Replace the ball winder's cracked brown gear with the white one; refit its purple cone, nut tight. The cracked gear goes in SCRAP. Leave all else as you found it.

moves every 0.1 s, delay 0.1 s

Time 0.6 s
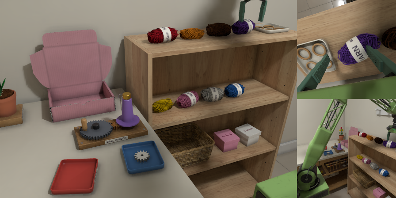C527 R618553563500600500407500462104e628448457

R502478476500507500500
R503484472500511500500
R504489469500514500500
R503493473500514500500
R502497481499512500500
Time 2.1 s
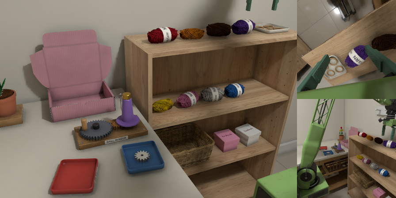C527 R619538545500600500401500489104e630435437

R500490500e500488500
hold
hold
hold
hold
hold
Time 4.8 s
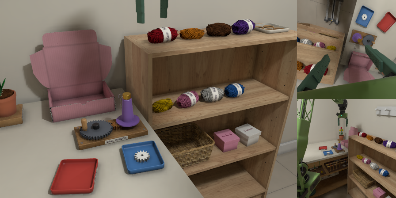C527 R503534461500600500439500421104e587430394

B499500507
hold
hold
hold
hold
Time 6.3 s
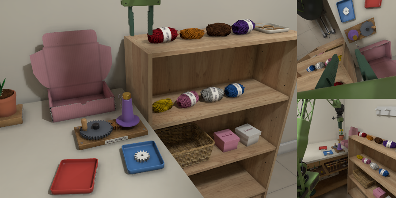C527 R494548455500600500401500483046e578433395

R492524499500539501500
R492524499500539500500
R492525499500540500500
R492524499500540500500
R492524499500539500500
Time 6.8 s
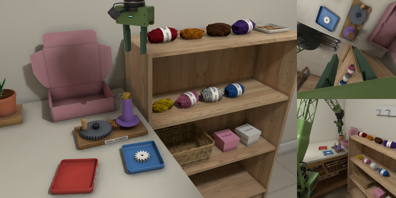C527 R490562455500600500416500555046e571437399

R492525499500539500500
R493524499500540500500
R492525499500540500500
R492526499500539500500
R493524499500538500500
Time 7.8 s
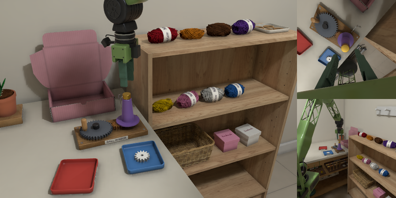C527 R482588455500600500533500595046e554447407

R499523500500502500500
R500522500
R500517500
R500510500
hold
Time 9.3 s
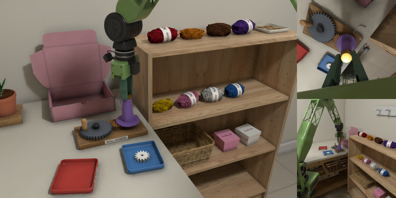C527 R482600454500600500538500592027e548452411

R500500500500483500500
R500500500500468500500
R500500500500460500500
R500499500500459500500
R500499500500459500500
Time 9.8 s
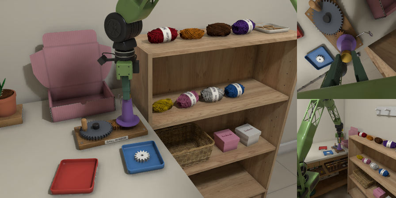C527 R482600454500600500492500600027e548452411

R500499500500460500500
R500499500500460500500
R500499500500460500500
R500499500500460500500
R500499500500460500500
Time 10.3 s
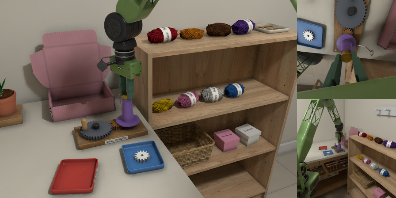C527 R482600454500600500426500567027e548452411

R500499500500460500500
R500499500500460500500
R500499499500460500500
R500499499500459500500
R500499500500459500500
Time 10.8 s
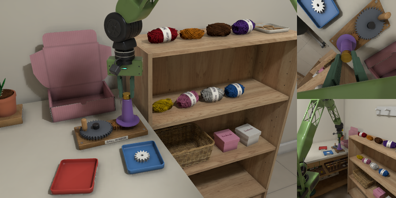C527 R482600454500600500400500498027e548452411

R500499500500460500500
R500499500500460500500
R500499499500460500500
R500499499500460500500
R501499500500460500500
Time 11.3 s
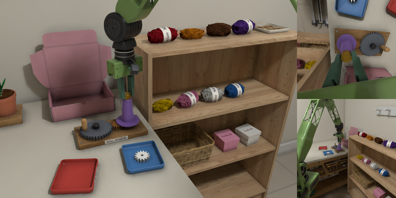C527 R482600454500600500429500429027e548453411

R501499500500460500500
R501499500500460500500
R501499500500460500500
R501499500500460500500
R501499500500460500500
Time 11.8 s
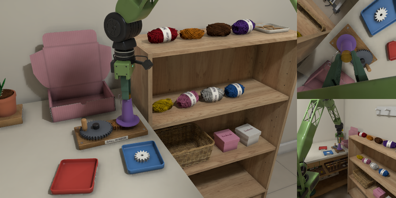C527 R481600454500600500497500400027e548452411

R501499500500460500500
R501499500500460500500
R501499500500460500500
R501499500500460500500
R501499500500460500500
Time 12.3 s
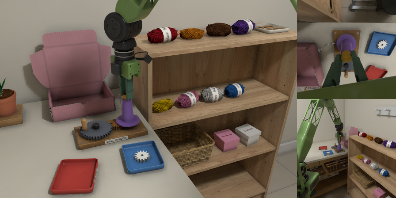C527 R482600454500600500566500425027e548452411

R501498500500460500500
R501498500500460500500
R500498501500459500500
R500498501500459500500
R500498501500460500500
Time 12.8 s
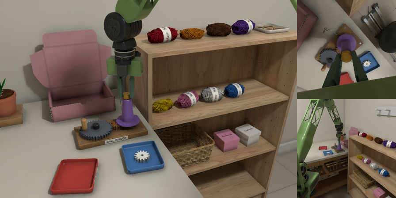C527 R482600454500600500600500491027e548452411

R500498500500460500500
R500498500500460500500
R500498501500460500500
R500498501500463500500
R500498501500477500500
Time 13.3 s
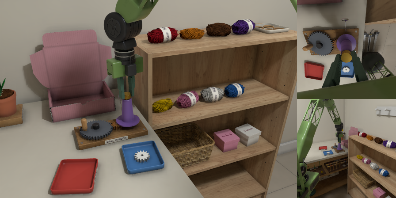C527 R482600454500600500579500562027e548452411

hold
R500498500500499500500
hold
R500498500500500500510
R500498500500500500509
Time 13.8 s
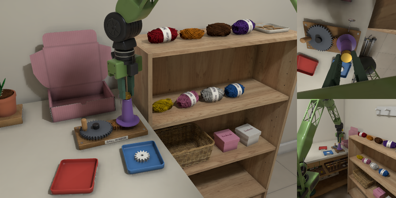C527 R482600454500600500570500572027e548452411

R500499500
hold
R500501500500503500500
R500500500500517500500
R500500500500532500500
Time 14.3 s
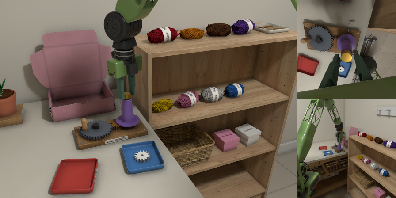C527 R482599454500600500573500568036e548452411

R500500500500539500500
R500500500500540500500
R500500500500540500500
R500500500500540500500
R500500500500540500500
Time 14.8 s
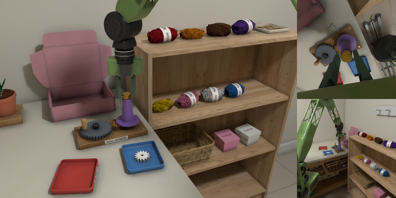C527 R482599454500600500600500502036e548452411

R500500500500540500500
R500500500500540500500
R500500500500540500500
R500500500500540500500
R500500500500540500500
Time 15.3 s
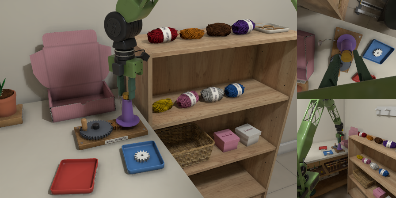C527 R482599454500600500574500433036e549452411

R500500500500540500500
R500500500500540500500
R500500500500540500500
R500500500500540500500
R500500500500540500500
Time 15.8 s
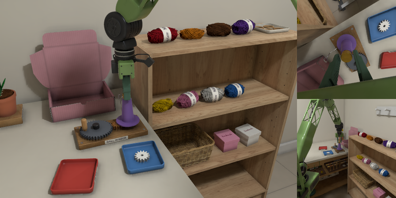C527 R482599454500600500508500400036e548452411

R500500500500540500500
R500500500500540500500
R500500500499540500500
R500500500499540500500
R500500500500540500500
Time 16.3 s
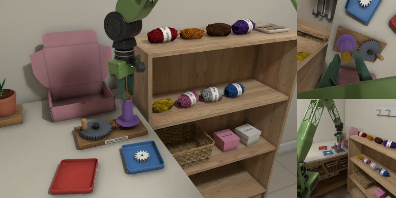C527 R482599454500600500438500422036e548452411

R500500500500540500500
R500500500500540500500
R500501500500540500500
R500500500500540500500
R500500500500540500500
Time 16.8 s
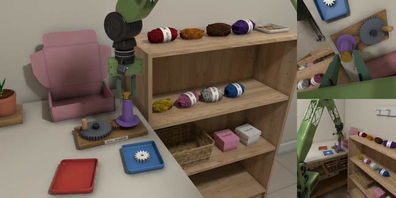C527 R482600454500600500401500486036e548452411

R500500500500540500500
R500500500500540500500
R500500500500540500500
R500500500500540500500
R500500500500540500500
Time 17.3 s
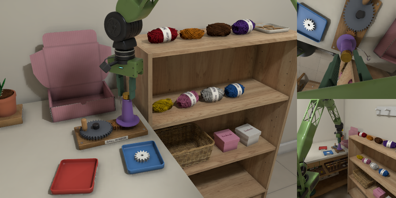C527 R482600454500600500418500558036e548452411

R500500500500540500500
R500500500500540500500
R500500500500540500500
R500500500500540500500
R500500500500539500500
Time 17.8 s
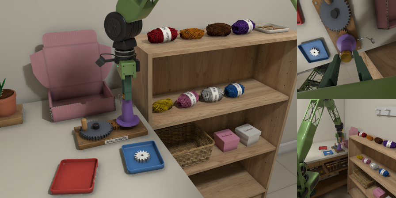C527 R482600454500600500480500598036e548452411

R500500500500539500500
R500500500500537500500
R500500500500524500500
hold
hold
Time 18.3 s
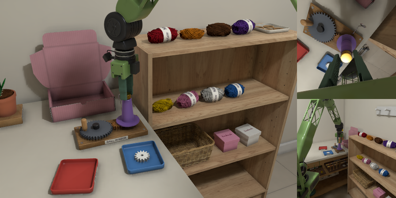C527 R482600454500600500538500593036e548452411

R500500500500500500464
hold
hold
R500500500
R500500500500497500500
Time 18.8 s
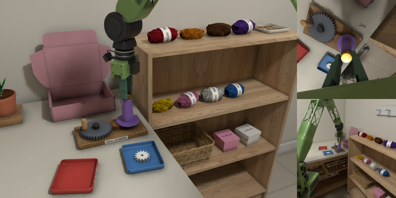C527 R482600454500600500538500593027e548452411

R500500500500483500500
R500500500500468500500
R500500500500461500500
R500500500500460500500
R500500500500460500500
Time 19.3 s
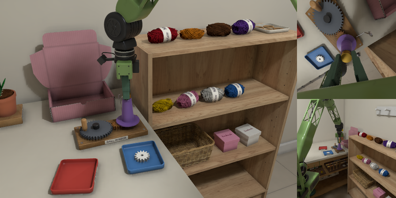C527 R482600454500600500491500600027e548452411

R500500500500460500500
R500500500500460500500
R500500500500460500500
R500500500500460500500
R500500500500460500500
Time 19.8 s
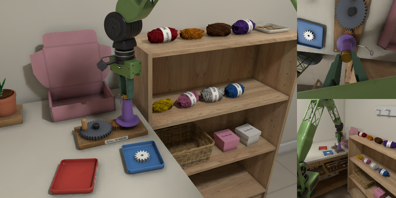C527 R482600454500600500425500567027e548452411

R500500500500460500500
R500500500500459500500
R500500500500459500500
R500499500500460500500
R500499500500460500500
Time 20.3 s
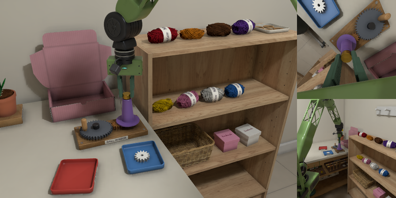C527 R482600454500600500400500497027e548452411

R500499500500460500500
R500499500500460500500
R500499500500460500500
R500499500500460500500
R500499500500460500500
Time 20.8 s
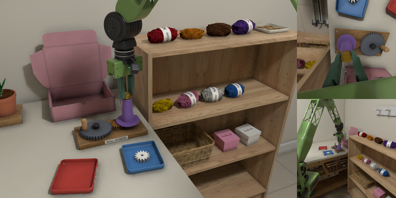C527 R482599454500600500429500429027e548452411

R500499500500460500500
R500499500500460500500
R500499500500460500500
R500499500500460500500
R500499500500460501500
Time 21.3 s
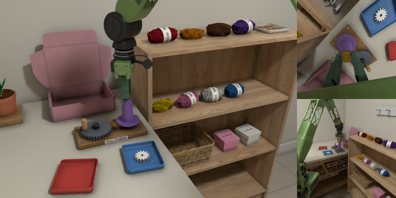C527 R482599454500600500497500400027e548452411

R500499500500460500500
R500499500500460500500
R500499500500460500500
R500499500500460500500
R500499500500460500500
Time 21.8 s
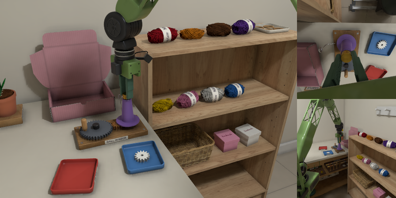C527 R482599454500600500566500425027e548452411

R500499500500460500500
R500499500500459500500
R500499500500459500500
R500499500500460500500
R500499500500460500500
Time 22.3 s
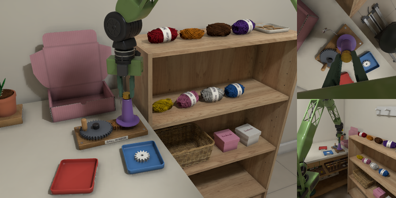C527 R482599454500600500600500492027e548452411

R500499500500460500500
R500499500500460500500
R500499500500460500500
R500499500500463500500
R500499500500477500500
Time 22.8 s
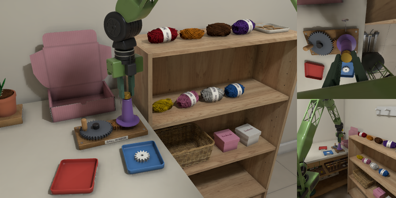C527 R482599454500600500579500562027e548452411

R500499500500492500500
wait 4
R500498500
hold
hold
R500500500
hold
hold
hold
R500500500500500500510
R500500500500500500509
hold
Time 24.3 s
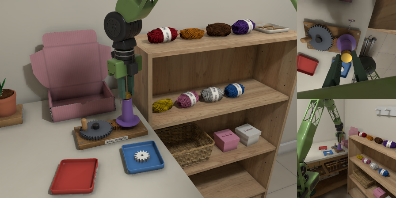C527 R482599454500600500570500572027e548452411

hold
R500500500500506500500
R500499500500521500500
R500498500500535500500
R500499500500540500500
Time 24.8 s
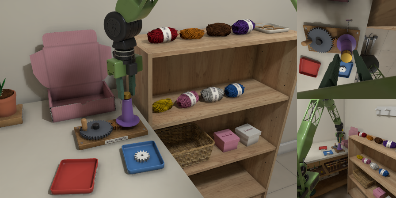C527 R482599454500600500579500561036e548452411

R500500501500540500500
R500500501500540500500
R500500500500540500500
R500500499500540500500
R500500500500540500500
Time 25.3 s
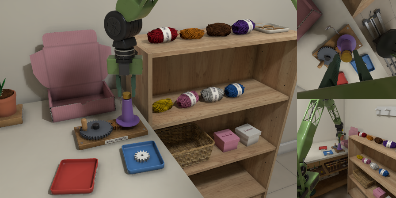C527 R482599454500600500600500491036e549452411

R500500500500540500500
R500500500500540500500
R500500500500540500500
R500500500500540500500
R500500500500540500500
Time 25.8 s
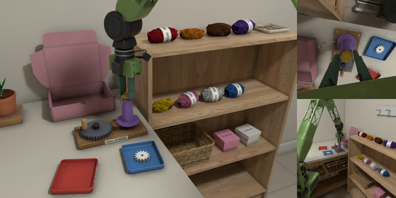C527 R482599454500600500566500425036e549452411

R500500500500540500500
R500500500500540500500
R500500500500540500500
R500500500500540500500
R500500500500540500500
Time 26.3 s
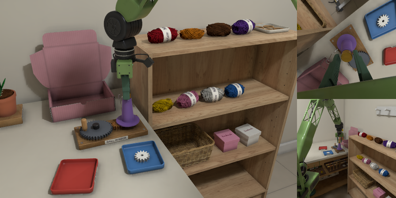C527 R482599454500600500496500400036e549452410

R500500500500540500500
R500500500500540500500
R500500500500540500500
R500500500500540500500
R500500500500540501500
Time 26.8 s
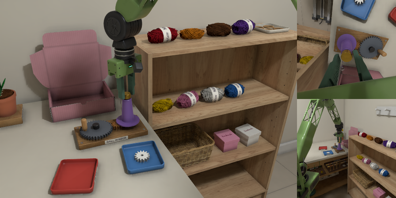C527 R482599454500600500429500430036e549452410

R500500500500540501500
R501500500499540500500
R500500500499540500500
R500500500500540500500
R500500500500540500500
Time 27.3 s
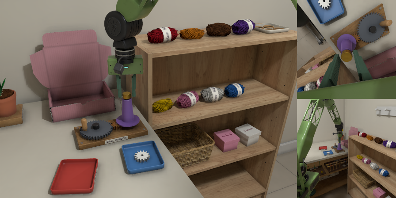C527 R482599454500600500400500498036e549452411

R500501500500540500500
R500501500500540500500
R500500499500540500500
R500499500500540500500
R500500500500540500500
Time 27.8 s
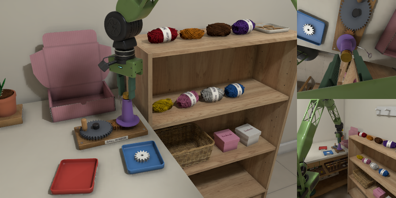C527 R482599454500600500426500567036e549452411

R500500500500540500500
R500500500500540500500
R500500500500540500500
R500501500500540500500
R500500500500540500500
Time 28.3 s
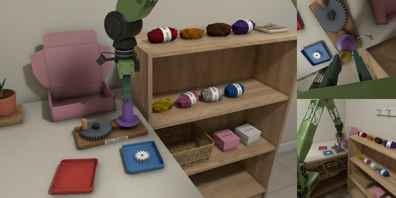C527 R482599454500600500492500600036e549452411

R500500500500533500500
R500500500500518500500
hold
hold
R500500500500500500464
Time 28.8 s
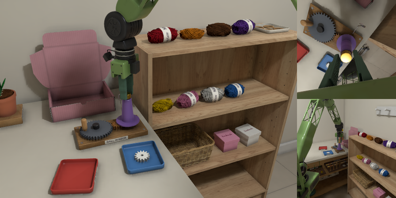C527 R482599454500600500538500593036e549452411

hold
hold
hold
hold
hold
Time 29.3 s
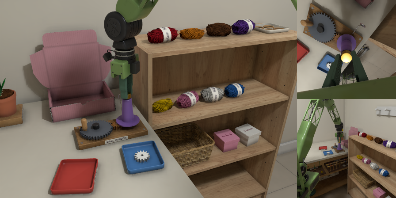C527 R482599454500600500538500593027e549452411

R500499500500493500500
R500499500500478500500
R500499501500465500500
R500499501500460500500
R500499501500460500500
